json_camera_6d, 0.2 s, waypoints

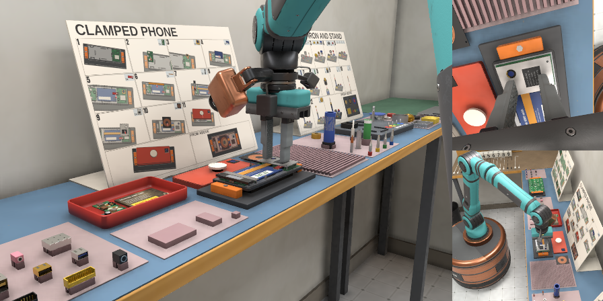R 94 6 798, 0 97 24, 76 15 -63, 28. Camera 248, -1 -97 -24
{"arm": {"position": [0.094, 0.006, 0.798], "rotation": [0.646, -0.184, 0.741, 0.763, 0.154, -0.628], "gripper": 0.028}}

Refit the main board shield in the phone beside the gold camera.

{"arm": {"position": [0.093, 0.019, 0.800], "rotation": [0.648, -0.183, 0.739, 0.762, 0.152, -0.630], "gripper": 0.028}}
